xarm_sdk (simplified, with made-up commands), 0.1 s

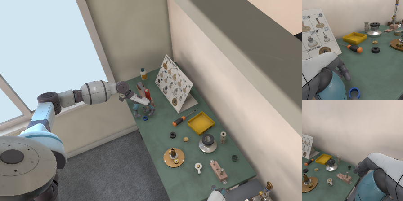R 595 -194 316, -12 45 -88, 97 26 0, 119, tips 21 -14 152, 30 130 154, 6 130 155. L 590 537 23, -14 -38 -91, -94 34 0, 27, tips 25 -25 134, 25 -91 136, 9 -55 93. Camera 399 -511 1438, 15 62 -77, 90 -40 -15
right.set_servo_cartesian([594.9, -194.1, 316.3, -179.9, -28.1, 104.9])
right.set_gripper_position(850)
right.move_thumb(21.3, -13.6, 151.9)
right.move_index(29.9, 129.6, 153.6)
right.move_middle(5.8, 130.3, 154.5)
left.set_servo_cartesian([590.3, 537.3, 23.3, -179.9, -23.9, -110.1])
left.set_gripper_position(194)
left.move_thumb(24.6, -25.3, 133.7)
left.move_index(24.8, -91.1, 135.6)
left.move_middle(8.8, -54.8, 92.7)

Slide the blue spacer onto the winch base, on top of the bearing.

right.set_servo_cartesian([594.8, -194.0, 316.3, -179.9, -28.1, 104.9])
right.move_thumb(21.2, -13.5, 151.9)
left.set_servo_cartesian([590.3, 536.9, 21.3, -179.9, -23.8, -110.1])
left.set_gripper_position(191)
left.move_thumb(24.7, -25.4, 133.7)
left.move_index(24.8, -91.5, 135.2)
left.move_middle(8.8, -54.8, 92.9)
